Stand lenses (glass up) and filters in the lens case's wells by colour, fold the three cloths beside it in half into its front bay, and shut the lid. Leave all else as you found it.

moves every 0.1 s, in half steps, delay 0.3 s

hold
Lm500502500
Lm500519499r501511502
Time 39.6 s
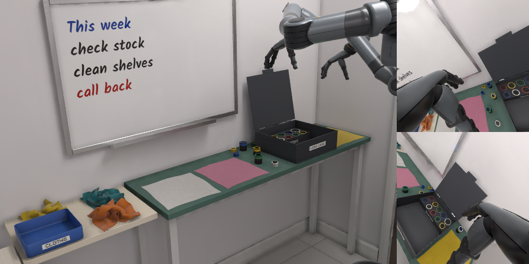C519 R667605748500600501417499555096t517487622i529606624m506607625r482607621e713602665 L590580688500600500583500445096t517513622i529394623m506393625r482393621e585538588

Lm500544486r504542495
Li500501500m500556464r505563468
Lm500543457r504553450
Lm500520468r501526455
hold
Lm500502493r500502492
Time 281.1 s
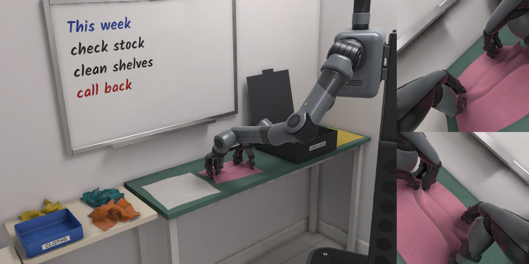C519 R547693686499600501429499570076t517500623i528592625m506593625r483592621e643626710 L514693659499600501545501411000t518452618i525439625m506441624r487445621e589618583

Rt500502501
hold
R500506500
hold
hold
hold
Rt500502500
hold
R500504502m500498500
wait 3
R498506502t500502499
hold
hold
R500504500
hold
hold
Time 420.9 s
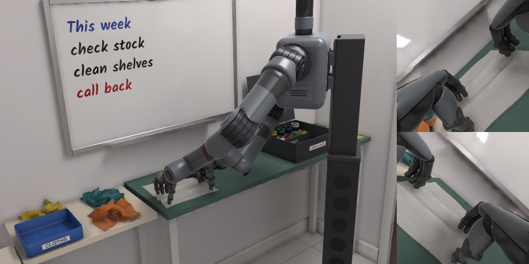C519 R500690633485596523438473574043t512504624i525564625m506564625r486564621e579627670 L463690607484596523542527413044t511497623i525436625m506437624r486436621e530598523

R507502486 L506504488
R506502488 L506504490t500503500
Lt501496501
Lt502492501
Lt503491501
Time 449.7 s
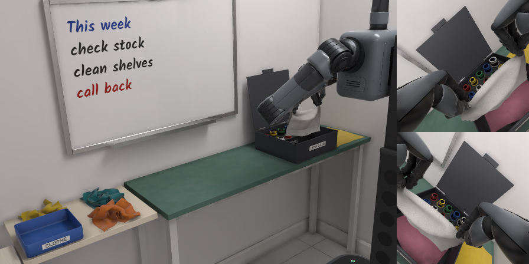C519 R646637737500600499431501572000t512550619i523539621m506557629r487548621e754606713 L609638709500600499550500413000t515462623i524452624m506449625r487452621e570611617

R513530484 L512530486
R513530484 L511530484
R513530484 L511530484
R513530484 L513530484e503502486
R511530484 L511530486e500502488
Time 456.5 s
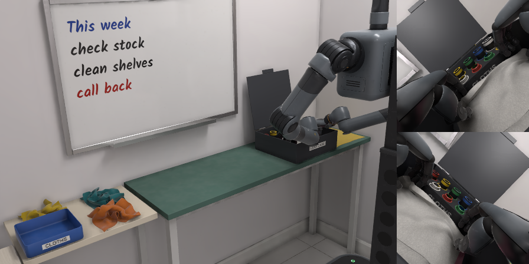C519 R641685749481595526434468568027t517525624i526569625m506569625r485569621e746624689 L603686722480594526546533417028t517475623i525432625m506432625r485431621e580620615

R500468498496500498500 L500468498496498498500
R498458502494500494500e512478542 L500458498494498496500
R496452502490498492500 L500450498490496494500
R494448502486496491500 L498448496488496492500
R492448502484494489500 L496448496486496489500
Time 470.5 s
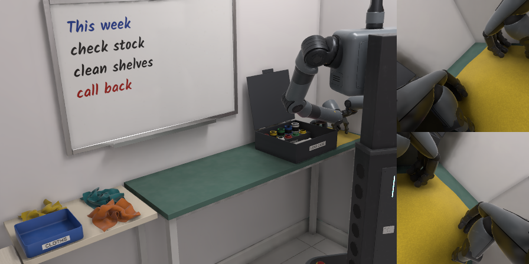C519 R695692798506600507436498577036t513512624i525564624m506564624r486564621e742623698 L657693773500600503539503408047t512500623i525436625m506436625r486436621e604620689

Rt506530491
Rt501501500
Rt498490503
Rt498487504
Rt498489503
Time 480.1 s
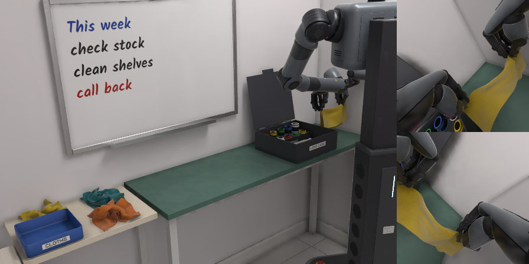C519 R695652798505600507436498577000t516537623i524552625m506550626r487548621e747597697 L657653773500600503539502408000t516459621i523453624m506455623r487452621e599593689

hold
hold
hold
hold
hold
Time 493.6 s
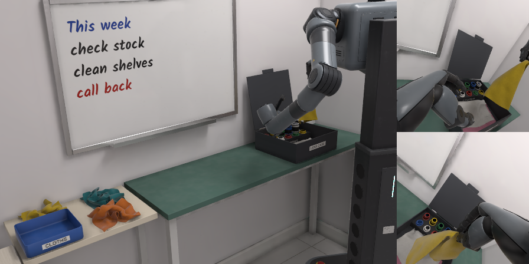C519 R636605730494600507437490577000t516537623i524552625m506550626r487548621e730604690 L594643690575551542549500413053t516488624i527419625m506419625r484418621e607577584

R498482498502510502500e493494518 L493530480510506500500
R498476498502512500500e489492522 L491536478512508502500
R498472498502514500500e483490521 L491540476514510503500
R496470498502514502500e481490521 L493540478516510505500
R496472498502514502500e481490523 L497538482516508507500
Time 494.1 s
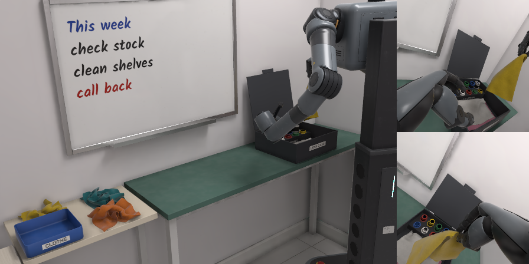C519 R635600730494599509444489582000t516537623i524552625m506550626r487548621e728603693 L592650685577548542543509410053t516488624i527419625m506419625r484418621e609582587

R498476498500512500500e483490523 L501532486514508507500
R498480500500510500500e485488521 L502526490510506504500
R498484500502508500500e488492514 L502518494508504504500
R500490500502506500500e490498506 L500512496506502502500
Re494500502 L500506498
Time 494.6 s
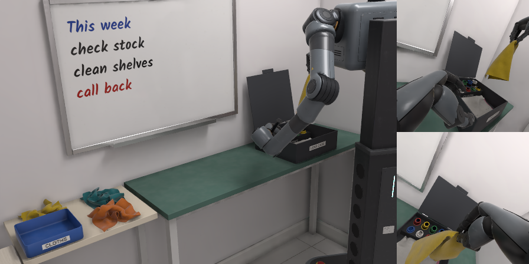C519 R634593730494599511454487588000t516537623i524552625m506550626r487548621e723600699 L591659681578546543537522410053t516488624i527419625m506419625r484418621e608588593

R500498500
hold
hold
hold
hold
hold
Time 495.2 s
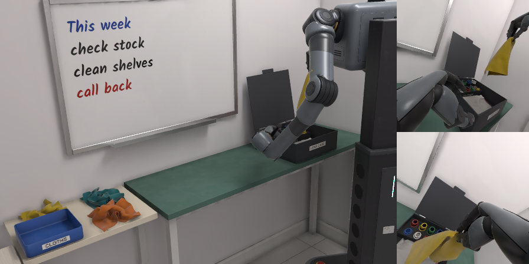C519 R634592730494599512455487589000t516537623i524552625m506550626r487548621e722600700 L591660681578546543536524410053t516488624i527419625m506419625r484418621e608589595

Re507490518
Re520470549
R500500500e530454569 L500500500
Re529446573
Re526440569
Re524434567
R500498498e520428563
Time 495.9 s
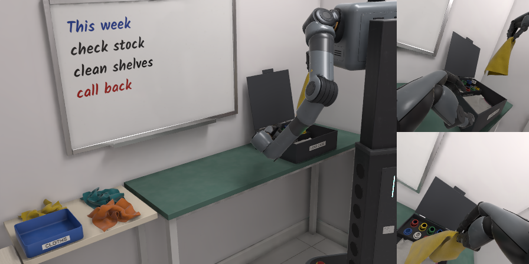C519 R634592729494599512456487589000t516537623i524552625m506550626r487548621e727591713 L591660681578546543536524410053t516488624i527419625m506419625r484418621e608589595

Re516424559
Re514420553
R500500500e510416548
Re506412544
Re503410538
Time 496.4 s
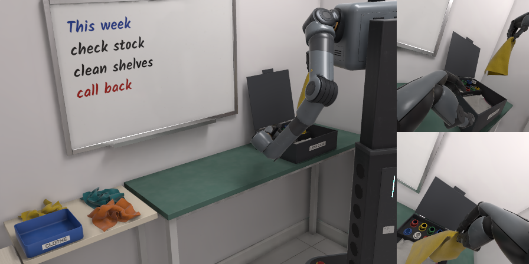C519 R634592730494599512456487589000t516537623i524552625m506550626r487548621e732571729 L591660681578546543536524410053t516488624i527419625m506419625r484418621e608589595

Re499406532
Re495404526
Re493402520
R500500500e486406511
Re484404505 Le500500502
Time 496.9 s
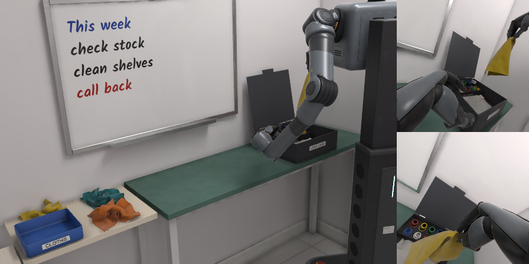C519 R634592730494599512456487589000t516537623i524552625m506550626r487548621e732547739 L591660681578546543536524410053t516488624i527419625m506419625r484418621e608589595

Re482402501
R500500498e480406495
Re472404487
Re469408481
R500500502500502500500e477440485 L502498500500500502500
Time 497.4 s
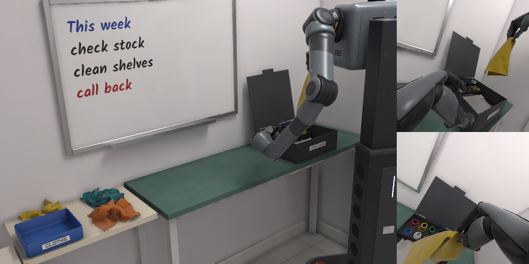C519 R634592730494599512456487589000t516537623i524552625m506550626r487548621e727521740 L591660681578546543536524410053t516488624i527419625m506419625r484418621e608589595

R500502504500506500500e488482496 L502494504498498502500
R502506508498510500500e490502500 L504490506496496504500
R502508510498514502500 L506484510496494504500
R500510512500520502500 L506480512494492506500
R499512514500524502500 L506478512494490506500
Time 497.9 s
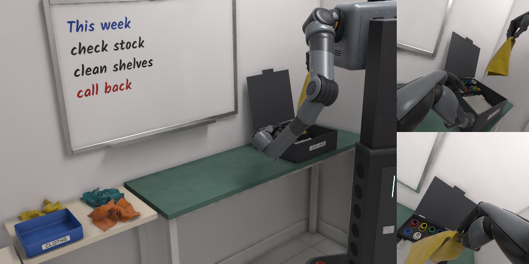C519 R634593730494599512459487590000t516537623i524552625m506550626r487548621e721509737 L591660681577547544537523410053t516488624i527419625m506419625r484418621e609588594

R499512514500526502500 L507476514494488506500
R499512514500526504500 L507476514492488506500
R499512516500526504500e480514501 L507476516492488508500
R499512516500526502500e476512499 L507476518494488506500e517482483
R499512514502526502500e478514501 L507478520494488506500e507480482
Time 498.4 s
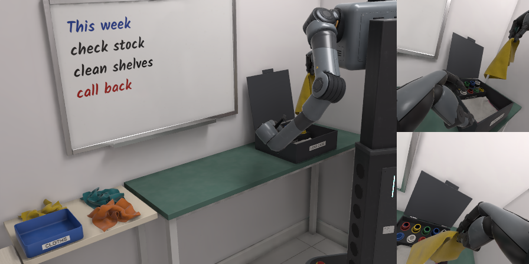C519 R634596734495599512479487597000t516537623i524552625m506550626r487548621e717513738 L593654685570554547543520412053t516488624i527419625m506419625r484418621e615584589

R499512514502526504500e480518501 L507480520494488506500e507482484
R499512514500526504500e482518501 L509482520494486504500e512486488
R499512514500526504500 L509482522496486504500e508488490
R499512514502526504500 L511482524496486504500e500486490
R499512514502526504500 L511484526494486502500
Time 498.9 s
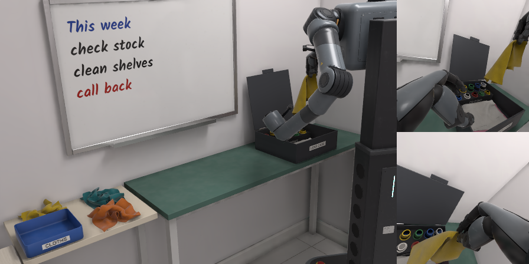C519 R634599738494599514503486599000t516537623i524552625m506550626r487548621e711517738 L594649690561561550552517416053t516488624i527419625m506419625r484418621e618579584

R497512514502524504500 L511488526494486502500
R497512514502524506500 L509490526496486502500
R500510512504526506500 L511488528496486502500
R500510512504526506500 L513488530496486502500
R500510512504526506500 L513492530496486502500
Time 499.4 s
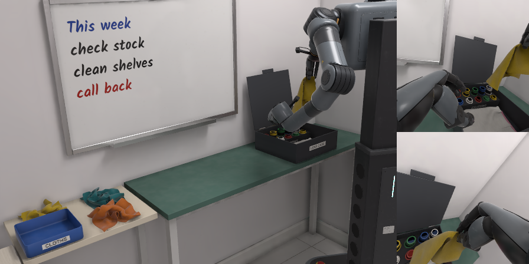C519 R634602742494598516527486595000t516537623i524552625m506550626r487548621e707523738 L597645697553565555562514423053t516488624i527419625m506419625r484418621e619577583

R500510512502526504500 L511494530498486500500
R497510514502524504500e482512495 L511494530498486498500
R497510514504524506500 L513496530498484498500
R500510512504526506500 L513500530500484500500
R500510510504526506500 L515502533500486498500
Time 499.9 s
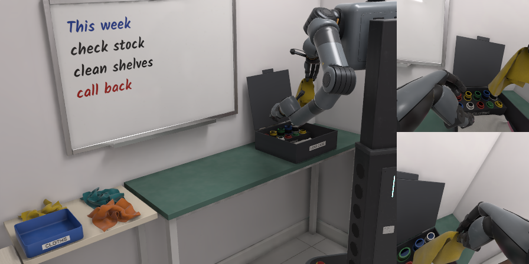C519 R633606746494598521552486584000t516537623i524552625m506550626r487548621e703528737 L600642706544567559573512432053t516488624i527419625m506419625r484418621e620579585

R500508512504522506500 L515502529500488498500
R498508510502518504500 L511502522502490498500
R498506506502514502500 L507502518502492498500
R500504504502510502500 L505502514500494498500
R500502502502506502500 L504500506500496500500
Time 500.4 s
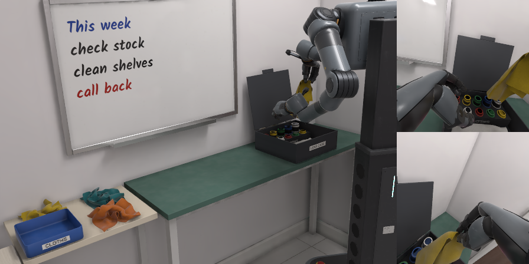C519 R633608749493597525568486572000t516537623i524551625m506550626r487548621e700533736 L603643713538567564580511441053t516488624i527419625m506419625r484418621e627584590

hold
hold
L500500500
hold
hold
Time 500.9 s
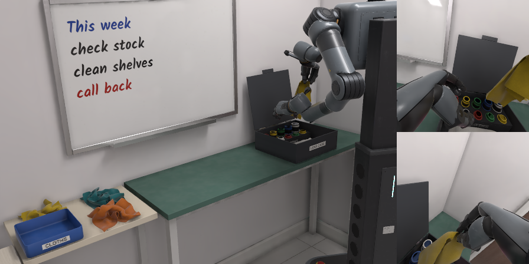C519 R633609750494596527573486567000t516537623i524551625m506550626r487548621e699534736 L604643716536566566583511445053t516488624i527419625m506419625r484418621e630585591

hold
hold
hold
hold
hold
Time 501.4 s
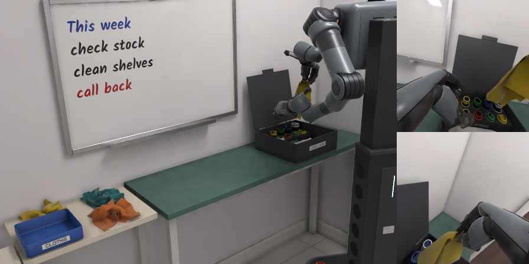C519 R633609750494596527573486567000t516537623i524551625m506550626r487548621e699534736 L604643716536566566583511445053t516488624i527419625m506419625r484418621e630585592

L498500508500502500500t500501500i500498500m500498500r500499500e470508499
L495500518500506502500t500504500i500496500m500496500r500496500
L493500530500508504500
L493500538500510504500i500497500
L490500548500512504500
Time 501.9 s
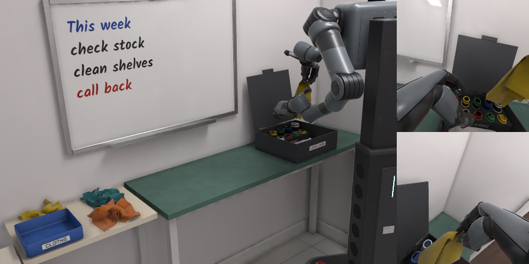C519 R633609750494596527573486567000t516537623i524551625m506550626r487548621e699534736 L604643717536566566582511444054t516488624i527419625m506418625r484418621e624587591

L492500558500514506500
L498500562500516508500
L506502560500516508500
L518504557502516506500
L528508551502514504500
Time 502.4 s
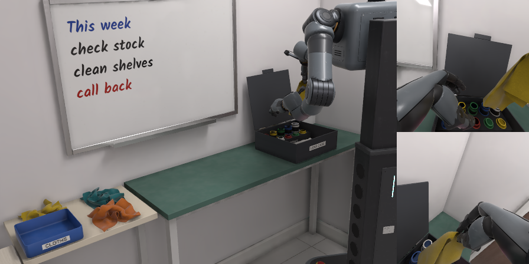C519 R633609750494596527573486567000t516537623i524551625m506550626r487548621e699534736 L602643731540568561573516434060t516492624i527415625m506415625r484415621e600592601

L536508545502510502500
L541506541502506502500e494520544
L539506535
L533506529
L525504521
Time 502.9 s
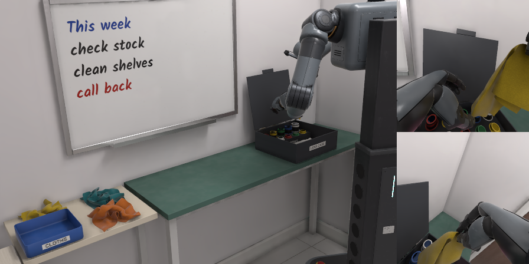C519 R633609750494596527573486567000t516537623i524551625m506550626r487548621e699534736 L608645744544569557566519427060t516492624i527415625m506415625r484415621e593598614

L518500513
L510500506
hold
hold
hold
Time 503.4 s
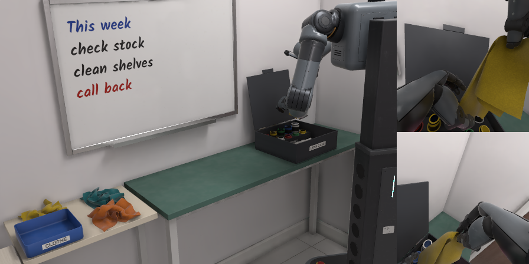C519 R633609750494596527573486567000t516537623i524551625m506550626r487548621e699534736 L615646750544569557565519427060t516492624i527415625m506415625r484415621e595601619

hold
Lt501499500i500501500m500501500r500501500
Lt501495500i500504500m500505500r500505500
hold
Lt500495500i500505500m500505500r500505500
Lt500496500i500505500m500505500r500505500
Lt500496500i500505500m500505500r500505500
Lt500496500i500505500m500505500r500505500
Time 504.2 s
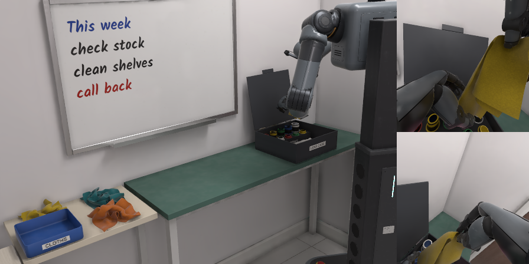C519 R633609750494596527573486567000t516537623i524551625m506550626r487548621e699534736 L615646750544569557565519427052t517487624i527419625m506420625r484419621e595601619

Lt500496500i500505500m500505500r500505500
Lt500496500i499506500m500505500r500505500
Lt500496500i499506500m500505500r500505500
Lt500496500i499506500m500505500r500505500
Lt500495500i499506500m500506500r500505500
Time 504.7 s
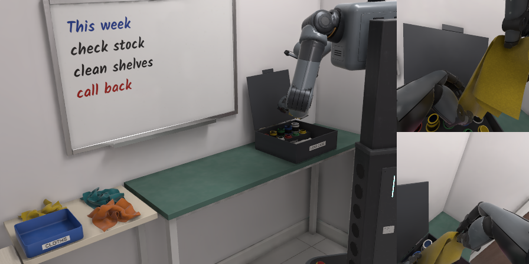C519 R633609750494596527573486567000t516537623i524551625m506550626r487548621e699534736 L615646750544569557565519427038t517482624i526427625m506428625r485427621e595601619

Lt500495500i499506500m500506500r500505500
Lt500495500i499506500m500506500r500505500
Lt500495500i499506500m500506500r500505500
Lt500495500i499506500m500506500r500505500
Lt500495500i499506500m500506500r500505500
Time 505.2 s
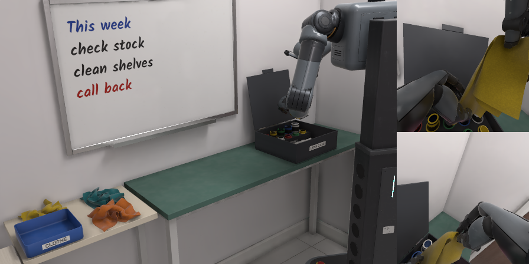C519 R633609750494596527573486567000t516537623i524551625m506550626r487548621e699534736 L615646750544569557565519427025t517476624i525435625m506435625r486434621e595601619

Lt500495500i499507500m500506500r500505500
Lt500494500i499507500m500506500r500505500
Lt499494500i499507500m500506500r500505500
Lt499494500i499507499m500506500r500505500
Lt500494499m500506499r500506500
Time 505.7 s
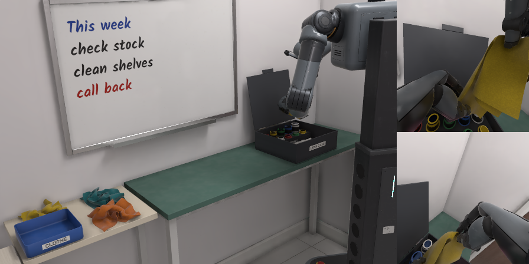C519 R633609750494596527573486567000t516537623i524551625m506550626r487548621e699534736 L615646750544569557565519427007t517468624i524445626m506445625r486442621e595601619

Lt500493499r500506500
Lt501494498m500503498r501506500
Lt502480493i499512495m500506496
Lt504467485i498520491m500511494
Lt506461480i498524488m500513493
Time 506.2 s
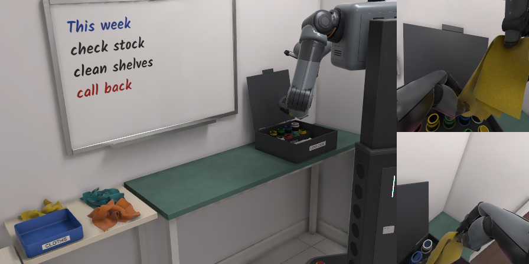C519 R633609750494596527573486567000t516537623i524551625m506550626r487548621e699534736 L615646750544569557565519427000t516465624i524448625m506450626r487449621e595601619

hold
hold
hold
hold
hold
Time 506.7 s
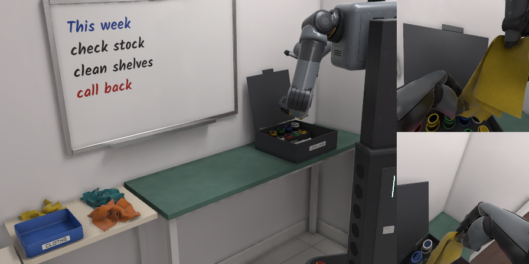C519 R633609750494596527573486567000t516537623i524551625m506550626r487548621e699534736 L615646750544569557565519427000t516463624i524449625m506449626r487452621e595601619

hold
hold
hold
hold
hold
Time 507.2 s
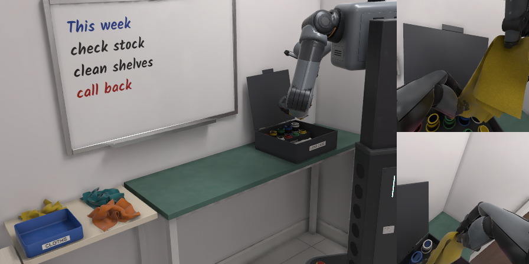C519 R633609750494596527573486567000t516537623i524551625m506550626r487548621e699534736 L615646750544569557565519427000t516463624i524449625m506449626r487452621e595601619

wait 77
R500500500498498500500
R500500500498496500500 L498500498
R498498498500494500500
R496498496500490498500 L496500496
R494500494498486496500 L494500494
R494500494498484496500 L492500494
R494500494498480498500 L490498492
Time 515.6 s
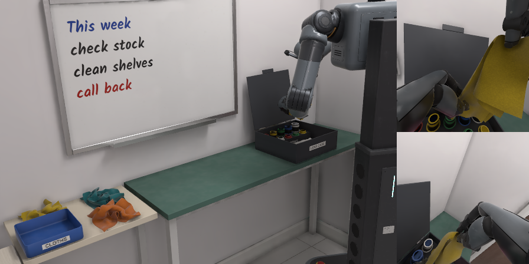C519 R632609749493597525569486571000t516537623i524551625m506550626r487548621e699534736 L615646749544569557565519426000t516463624i524449625m506449626r487452621e595601619

R492498494498478498500 L488498490
R492498494498476496500 L486496488
R492498494498474496500 L485496485
R490500490496470496500 L481496481
R490500490496468496500e510478502 L477494479
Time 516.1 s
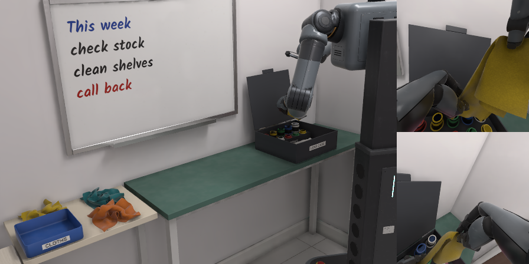C519 R630608748492597522555486583000t516537623i524551625m506550626r487548621e700531737 L612646747544569557565519427000t516463624i524449625m506449626r487452621e594599616

R490500492496468496500 L475492477
R488500492496468494500 L475492475
R488500490496466494500 L475492475498502502500
R488502492496464496500 L475492475
R488506492496464496500 L473492473496500504500
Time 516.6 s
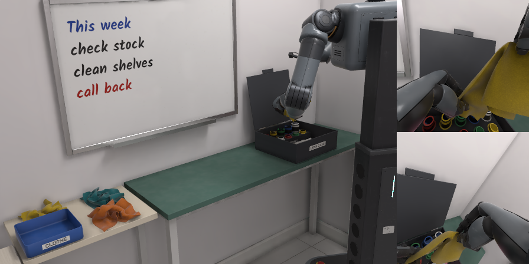C519 R627609745491598516525487596000t516537623i524552625m506550626r487548621e703527737 L605644741544569557565519426000t516463624i524449625m506449626r487452621e592596611

R490508490496464494500e508484500 L473492473494502506500
R490510490496464494500 L473492473492502508500
R488510490496464496500 L473494471492502508500e450458488
R488512492496466496500 L475494471490502508500e448456492
R490512492496466496500 L477492473490504510500e448454496
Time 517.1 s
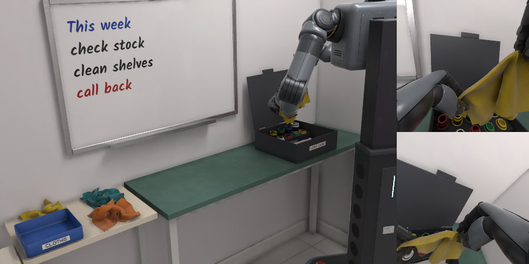C519 R624611742492599509490490599000t516537623i524552625m506550626r487548621e706523738 L598642733542574553563518424000t516463624i524449625m506449626r487452621e583588606

R492514494496466494500 L479492473488504512500e450452498
R492516492496466494500 L481492473488504512500e450450502
R492516494496468496500 L483492475486504511500e452448506
R494518494496470496500 L483492475486504511500e454446510
R494518496498472496500 L485490477486504513500
